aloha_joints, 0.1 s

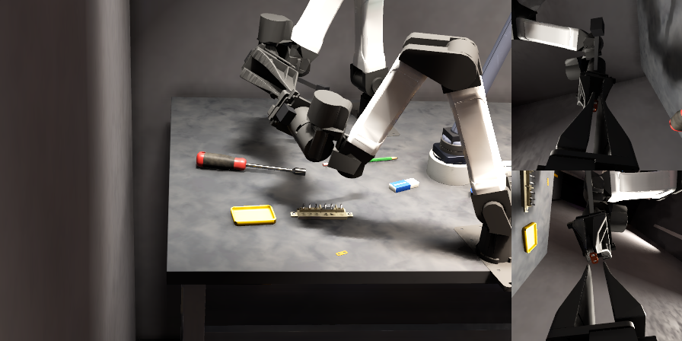R joints 12 8 144 -70 24 68, 352 -65 1037, 22 97 6, -50 6 86, 20. L joints 30 22 134 -78 32 70, 327 -47 1021, 3 -99 11, 50 -8 -86, 8. Camera 854 1432 1687, -25 -85 -46, -96 26 5
[0.526, 0.389, 2.336, -1.361, 0.565, 1.219, 0.10, 0.202, 0.140, 2.512, -1.228, 0.424, 1.180, 0.26]

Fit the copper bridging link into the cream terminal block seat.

[0.526, 0.390, 2.336, -1.361, 0.565, 1.219, 0.05, 0.209, 0.130, 2.526, -1.228, 0.428, 1.169, 0.21]
